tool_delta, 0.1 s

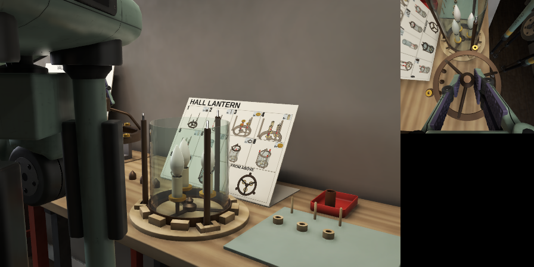R -272 88 1027, 40 87 -30, -59 -1 -81, 27. Base. Camera 367, 0 18 98, 100 0 0

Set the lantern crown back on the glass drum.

R539483471499501505492 B500500500
